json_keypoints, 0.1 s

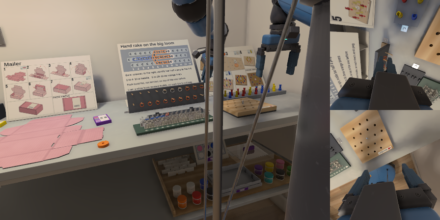R 434 -187 164, 14 0 -99, 0 -100 0, 94. L 676 6 125, 39 18 -90, -87 -24 -42, 12. Base. Camera -223 173 250, 96 4 -28, 2 -100 -8
{"right": {"points": [417.0, -186.4, 282.9, 433.8, -129.7, 164.0, 434.2, -243.6, 164.3]}, "left": {"points": [629.4, -15.0, 233.1, 661.9, 2.5, 117.8, 690.0, 10.1, 131.3]}, "base": [0.0, 0.0, 0.000]}

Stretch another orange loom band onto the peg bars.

{"right": {"points": [417.7, -186.6, 282.2, 434.4, -129.8, 163.3, 434.8, -243.8, 163.5]}, "left": {"points": [631.0, -18.2, 235.3, 663.9, -0.9, 120.1, 692.0, 6.7, 133.7]}, "base": [-0.3, 0.1, 0.000]}
